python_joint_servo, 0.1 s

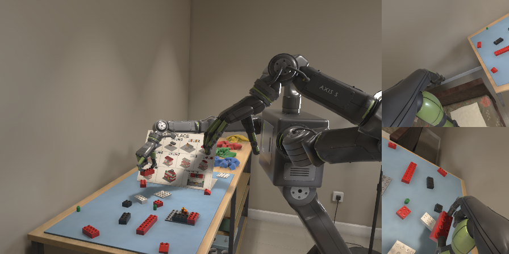R joints 74 44 -72 69 98 -62 -37, 599 -238 948, -1 -1 -100, 58 82 -1, 30, tips 16 16 108, 16 78 108, 7 45 64, -10 42 58, -22 41 52. L joints 59 119 -19 123 115 -80 20, 276 402 1228, 0 0 -100, -100 0 0, 96, tips 15 12 123, 21 -106 124, 4 -106 125, -13 -107 122, -28 -104 102. Torso joints 439. Base. Camera 359 1125 1410, 3 -98 -18, -100 -3 3
right.servo_j([1.297, 0.769, -1.260, 1.199, 1.715, -1.080, -0.648])
right.gripper.move(0.030)
right.move_thumb(0.016, 0.016, 0.108)
right.move_index(0.016, 0.078, 0.108)
right.move_middle(0.007, 0.045, 0.064)
right.move_ring(-0.010, 0.042, 0.058)
right.move_little(-0.022, 0.041, 0.052)
left.servo_j([1.037, 2.069, -0.340, 2.144, 2.010, -1.404, 0.356])
left.gripper.move(0.096)
left.move_thumb(0.015, 0.012, 0.123)
left.move_index(0.021, -0.106, 0.124)
left.move_middle(0.004, -0.106, 0.125)
left.move_ring(-0.013, -0.107, 0.122)
left.move_little(-0.028, -0.104, 0.102)
torso.move(0.439)
base.move(0.000, 0.000, 0.000)

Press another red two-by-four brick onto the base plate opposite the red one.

right.servo_j([1.295, 0.713, -1.281, 1.265, 1.684, -1.064, -0.596])
right.gripper.move(0.015)
right.move_thumb(0.016, 0.019, 0.107)
right.move_index(0.017, 0.074, 0.107)
right.move_little(-0.021, 0.040, 0.053)
left.servo_j([1.035, 2.068, -0.339, 2.144, 2.009, -1.404, 0.356])
